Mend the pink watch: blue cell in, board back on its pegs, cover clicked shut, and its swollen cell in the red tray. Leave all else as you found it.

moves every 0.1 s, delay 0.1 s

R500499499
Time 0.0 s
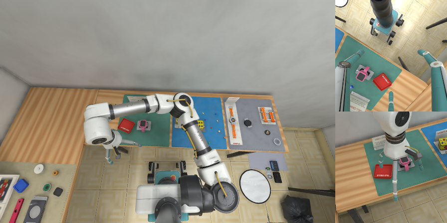C567 R442690282500600500400500497175t500404700i583548700m417548700e517644320

R500499499500502500500t500506500i495497500m505497500
R500499500500506500500t500512500i490494500m510494500e504495501
R501499502500514500500t500512500i490494500m510494500e508484501
R502499504500524500500t500511500i491495500m509495500e515469501
R504499507500534500500t500511500i490495500m510495500e521458500
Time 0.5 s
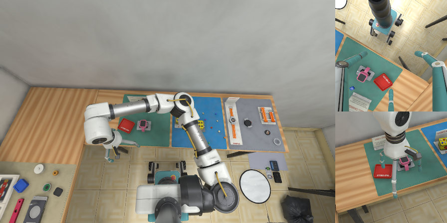C567 R442690283500600500400500506154t500417700i572542700m428542700e519640320

R506499510500542500500t500511500i491495500m509495500e521460499
R507499513500547500500t500511500i491495500m509495500e521470500
R508499515500549500500t500511500i491494500m509494500e520480501
R510499518500550500500t500511500i491494500m509494500e519490503
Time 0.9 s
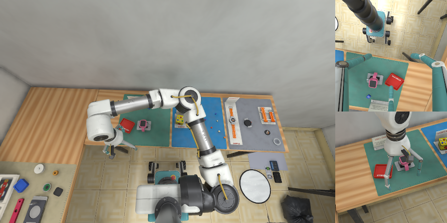C567 R444690286500600500413500549126t500432700i560535700m440535700e526629320

R511499520500550500500t500511500i490494500m510494500e522493504
R513500523500550500500t500511500i490495500m510495500e524493504
R514500526500550500500t500511500i490495500m510495500e525494504
R516499528500551500500t500512500i490494500m510494500e526492503
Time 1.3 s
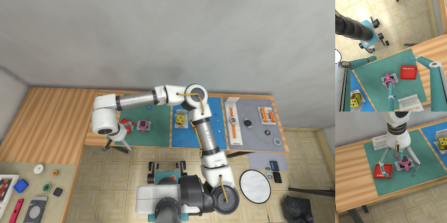C567 R447690292500600500445500584100t500445700i549528700m451528700e530627320

R517499531500551500500t500511500i490494500m510494500e526493503
R518499532501551500500t500505500i496497500m504497500e527495503
R518500533501550500500t500503500i496497500m504497500e526497503
R517499532500550500500t500504499i495497499m505497499e524494502
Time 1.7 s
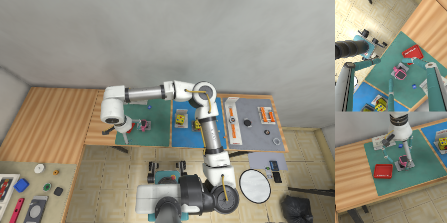C566 R452690302500600500498500600074t500458700i538522700m462522700e539625322

R515499529500550500500t500511498i487493498m513493498
R514498526500550500500t500503500i497498500m503498500
R512499523500550500500t500496501i503502501m497502501
R511500522500550500500
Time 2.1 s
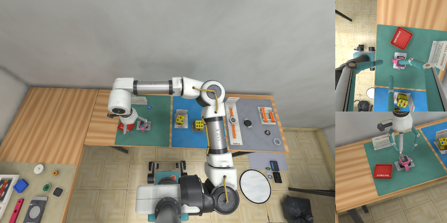C567 R457690312500600500551501586055t500466699i529517699m471517699e546622322

R510500519500550500500
R508503515501550499500
R507507513501549499500
R505514510500544499500e507506503
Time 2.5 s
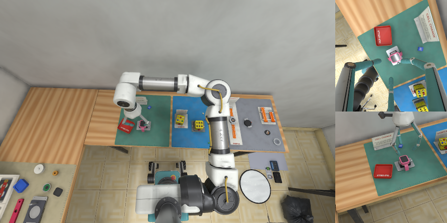C567 R461690318500600500589501546068t500460700i535520700m465520700e550620321

R504521508500538500500
R502524505500527500500
R501524502500517500500
R500520500501509500500
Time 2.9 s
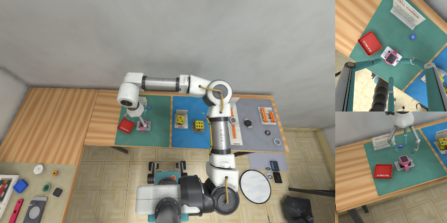C567 R463696321500600500600500504068t500460700i535520700m465520700e551622321

R499515499
hold
R499504499
hold
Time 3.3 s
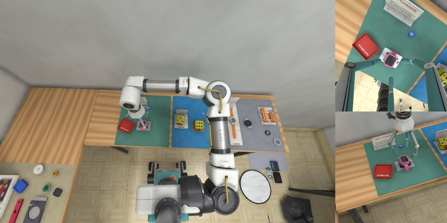C567 R463701321500600500600500496068t500460700i535520700m465520700e552624322

hold
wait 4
R498498498
hold
hold
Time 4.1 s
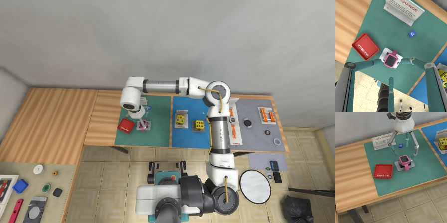C567 R463702321500600500600500496068t500460700i535520700m465520700e551624322

hold
hold
R499501499
R499504499
R499510500
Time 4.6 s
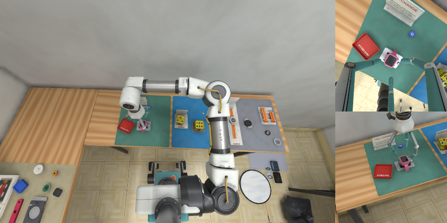C567 R463702321500600500600500496068t500460700i535520700m465520700e551624322

R499516501
R499522501
R499527500
R500527499
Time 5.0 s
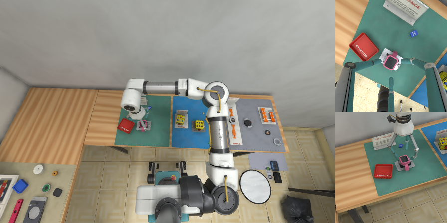C567 R463707322500600500600500496068t500460700i535520700m465520700e551626323

R500525499
R499518499
R499512499
R499506499
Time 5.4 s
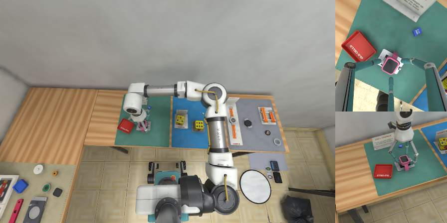C567 R463715322500600500600500496068t500460700i535520700m465520700e551631324

hold
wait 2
Rt500503500i497498500m503499500
Rt500505500i495497500m505497500
Rt500505500
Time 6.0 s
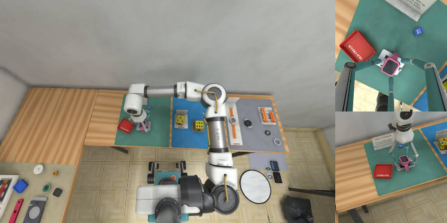C567 R463716322500600500600500496065t500461700i533519700m466520700e551632324

Rt500505500i495497500m505497500
Rt500505500i495497500m505497500
Rt500506500i495497500m505497500
Rt500506500i500500499m505497500
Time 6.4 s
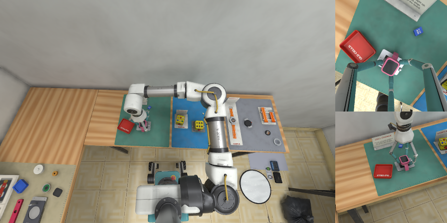C567 R463716322500600500600500496053t500467700i529517700m472516700e551632324

Rt500501499i498499499m502499499
Rt500515496i479488494m519489494
Rt500529490i461478485m536479485
Rt500539485i450471476m548472476
R499499499i452472477
Ri452471477
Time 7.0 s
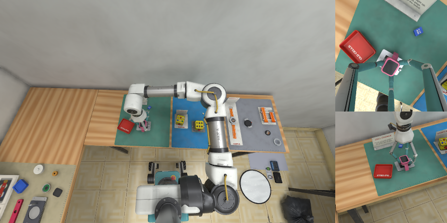C567 R463716322500600500600500496046t500472698i527516699m475515699e551632324

Rt500536487
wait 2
R499497499
R499495499
R499492499
R500492499
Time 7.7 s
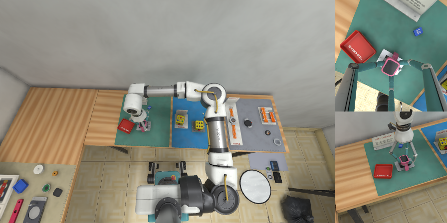C567 R463715322500600500600500496046t500472698i527516699m476515699e551631324

R499491499
R499491499
R499489499
R499489499
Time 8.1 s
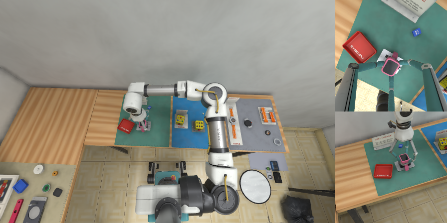C567 R463713322500600500600500496046t500472698i527516699m476515699e551630324

R499490499
R499492499
hold
hold
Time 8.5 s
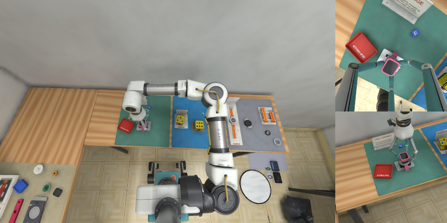C567 R463710322500600500600500496046t500472698i527516699m476515699e551629323

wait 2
R504498496t500530490i459475482m540476482
R510497493t500525493i464478486m535479486
R521498486t500522494i468480488m531481488
R532501481t500520495i471481490m529482490e532498498
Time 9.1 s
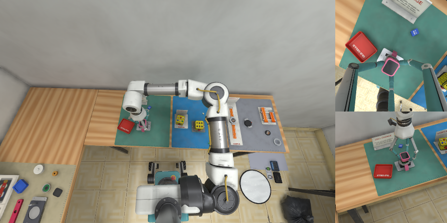C567 R465709321500600500600500496046t500472698i527516699m475515699e554628323

R543508475t500519495i473483490m527484490e542500497
R548515473499500499500t500518496i474484491m525485491e544503496
R544523474t500517496i475485492m524485492e541508497
R535528479i476485492m523486492
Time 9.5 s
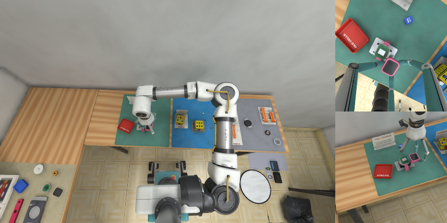C567 R478713314500600500600500496047t500471699i527516699m475515699e567629323

R522529485t500516496
R512526492
R504520496i477486493m522487493
R501513498
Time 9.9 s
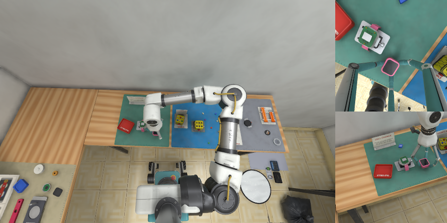C567 R485722310500600500600500496047t500471699i527516699m475515699e571633323

R500507498
hold
hold
R499499499t500512497i483490495m517490495
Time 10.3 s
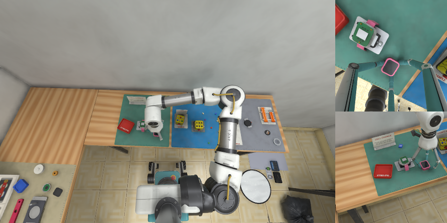C567 R485724310500600500600500496047t500471699i527516699m475515699e571634323

R499497499t500504499i494497499m506497499
R499494499t500499500i500501500m499500500
R499490499t500499500i501501500m499501500
R499483499t500498500i501501500m499501500
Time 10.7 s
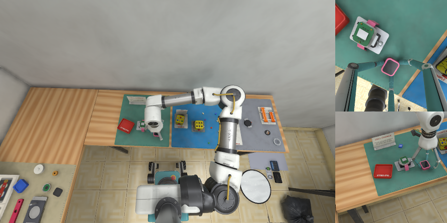C567 R485723309500600500600499496050t500469699i529517700m474516700e571633323

R499476499t500498500i502501500m499501500
R499470499t500495500i505502500m494503500
R499469499t500489501i509505500m490505500
R499474499t500485501i512507500m486507500
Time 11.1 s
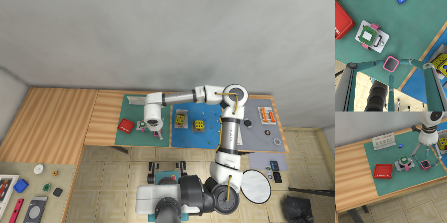C567 R485716309500600500600500496059t500465699i532519700m470518700e572630322

R499481499500500500500t500483500i514508500m485508500
Rt500487500i511506500m488507500
hold
hold
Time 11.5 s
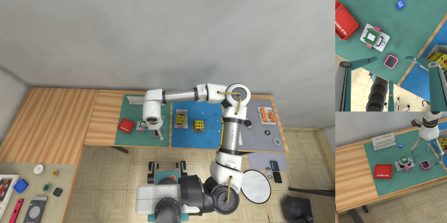C567 R485710309500600500600500496097t500445700i548528700m453527700e572627321

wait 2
Rt500497500i502501500m498501500
R499499499t500488502i510506502m489506502
Rt500474502i522513502m477513502
Rt500474501i529517500m471517500
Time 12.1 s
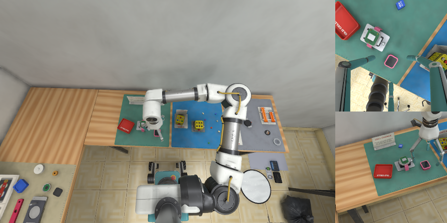C567 R485710309500600500600500496128t500429702i561535702m439535702e572627321

Rt500474498i523513498m477513498
hold
hold
hold
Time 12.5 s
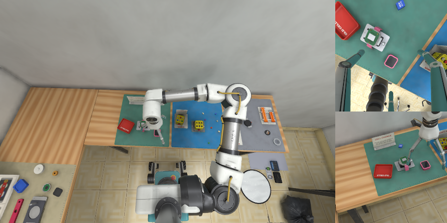C567 R485710309500600500600500496175t500404700i583548700m417548700e572627321

hold
R498499500t500506500i496498500m505497500
R497499500500501500500t500512500i491495500m510495500
R494499502500503500500t500511499i491495499m509495499
R492499503500505500500t500511499i491495499m508495499
R488499505501507500500t500511500i491495500m509495500
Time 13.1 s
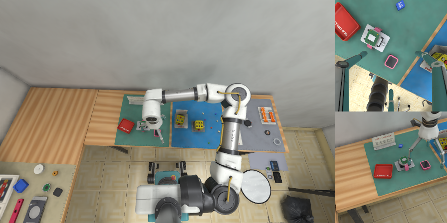C567 R485710310500600500600500495158t500415700i574543700m426543700e572627321

R485499506501509500500t500513500i490494500m510494500
R482499509501511500500t500513500i490494500m510494500e485495501
R479499511500513500500t500512500i490494500m510494500
R475499512500515500500t500513500i490494500m510494500
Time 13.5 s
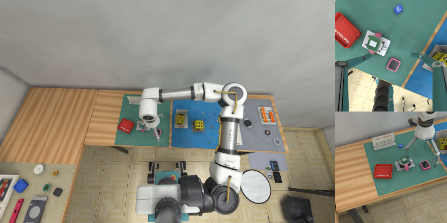C567 R481710312500600500599500486129t500431699i562536699m438536700e568627322

R472500513500516500500t500513500i490494500m510494500
R471500514500517500500t500512500i490494500m510494500
R472500514500517500500t500512500i490494500m510494500
R475499513501516500500t500512495i489494500m510494500
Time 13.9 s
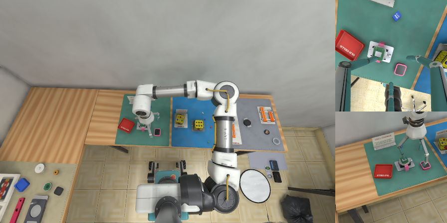C567 R473711318500600499595500469098t500447699i549528699m451528700e560627324

R477499512501514500500t500512485i489494496m510494496
R480499510501512501500t500512474i490494486m511494486
R483501508500510501500t500512475i490494475m510494476
R486505506500508500500t500511485i490495474m510495474
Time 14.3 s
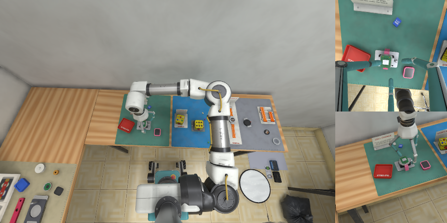C567 R466711322500600500589500454063t500465683i534520694m465520694e553627324

R490510504500506500500t500510495i491495483m509495483
R493515502i492495493m509495493
R496518501t500504498i499499497m501499497
R498516500501501500500t500510495i491495495m509495495
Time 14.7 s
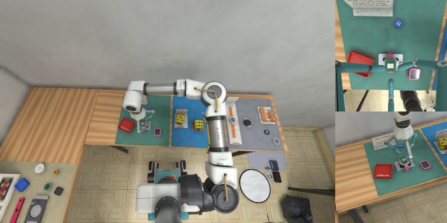C567 R462715324500600499585500447033t500479668i520512667m480512668e550629325

R499513500t500501500i497498500m503498500
Rt500503499i494497499m507496498
Rt500495503i501501503m499501503
R499500499
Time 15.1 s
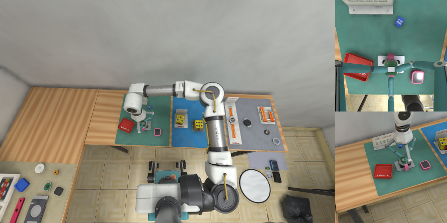C567 R462719324500600500585500447023t500483666i516509666m484509666e549631325

Rt500497502
hold
hold
R499501499
R499504499500501500500
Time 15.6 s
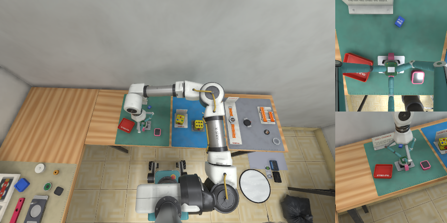C567 R462719324500600500585500447026t500480668i517510667m483510668e549631325

R499508500
R499511500
R499511500
R499509499
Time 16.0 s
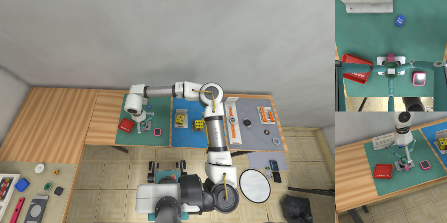C567 R462722324500600500584500446026t500480668i517510667m483510668e549632325

hold
Rm499500500
hold
Rm498500501
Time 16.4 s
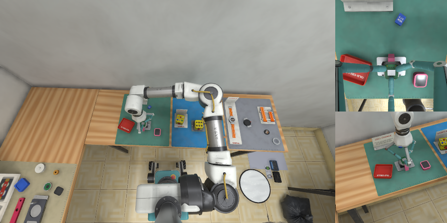C567 R461723324500600500584500446026t500480668i517510667m484510666e549633326

Rm498500502
hold
Rt500505500i496497500m503498502
R500499499m503498501
R500498499t500505500i496497500m503498501
Rt500501500i501500500m504498501
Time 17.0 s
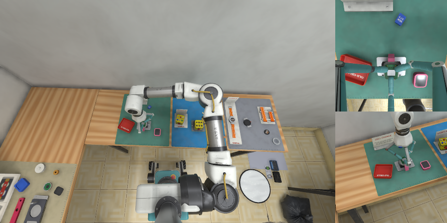C567 R462723324500600500584500446019t500485668i514508668m487508667e549633326

Rt500499500
Rt500504498i494497497m504498498
Rm504498497
Rt500505498
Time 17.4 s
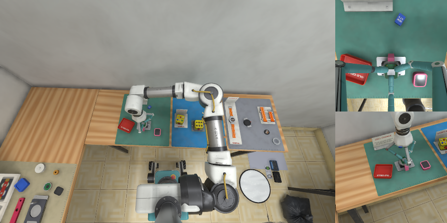C567 R462723324500600500584500446016t500486667i514508667m488507668e549633326

Rt500504498i493496497m505497497
Rt500505498i492495496m506496496
Rt500505497m507496495
Rt500506497i491494495m508496495
Ri490494495m509495495
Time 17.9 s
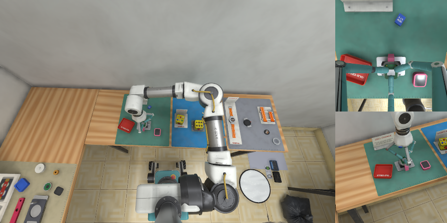C567 R462723324500600500584500446016t500487667i514508667m487507667e549633325

Rt500507496i489494494m510495494
Rt500508496i489493494m510494494
R499499499t500509495i488493493m511494493
R499498499i487492493m512493493
Rt500510494i486492492
Ri486491491m513493492
R499497499t500511493i485491490m514492491
Rt500512493i484490490m515492491
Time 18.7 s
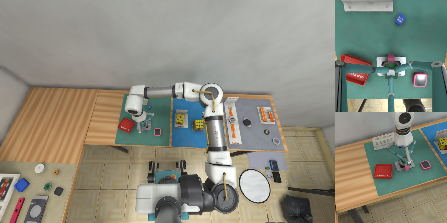C567 R462723324500600500584500446016t500487666i514508667m487507667e549633325

hold
R499497499t500513492i483490489m516491491
Rt500514491i482489488m516491490
R499496499
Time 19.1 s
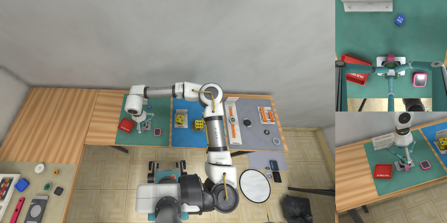C567 R462723324500600500584500446016t500487667i514508667m488507667e549633325

Rt500515490i481489487m518490489
R499496499t500516490i480488487
Rt500516489i479488486m519490489
hold
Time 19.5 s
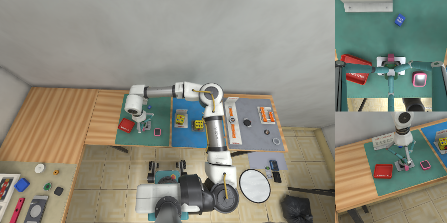C567 R462722324500600500584500446016t500487667i514508667m488507666e549633325

Rt500518488i478487485m520489488
Rt500505500i477489487m523489486
Rt500505501i481491489m519491488
Rt500489514i500504505m500503504
